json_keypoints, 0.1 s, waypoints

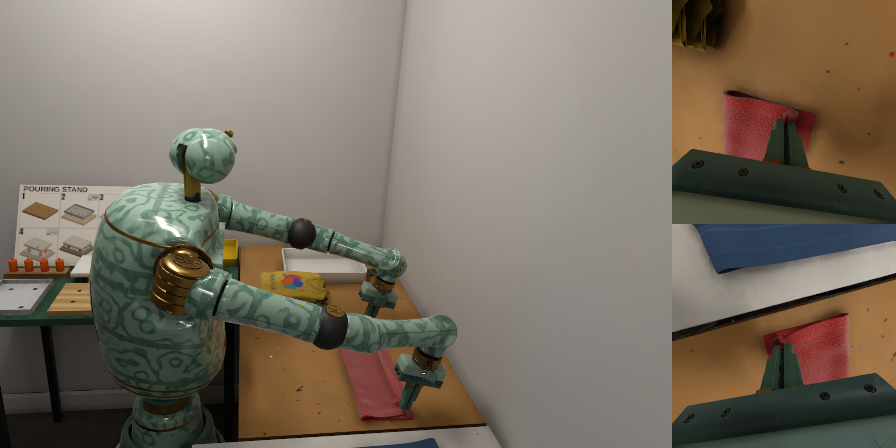R 594 -217 32, -27 0 -96, -96 0 27, 3. L 586 173 30, -29 -2 -96, 96 -3 -29, 4. Base. Camera 187 -1241 878, 18 92 -34, 98 -17 7
{"right": {"points": [625.9, -217.2, 147.5, 604.8, -216.7, 28.8, 582.7, -216.6, 35.0]}, "left": {"points": [621.3, 175.9, 144.9, 597.4, 172.6, 26.8, 574.9, 173.3, 33.6]}, "base": [0.0, 0.0, 0.000]}

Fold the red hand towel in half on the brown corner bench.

{"right": {"points": [615.0, -215.0, 177.8, 593.5, -215.0, 59.3, 574.2, -214.9, 64.5]}, "left": {"points": [610.3, 177.1, 175.3, 588.3, 174.2, 56.7, 564.2, 175.0, 63.8]}, "base": [0.5, 0.0, 0.000]}
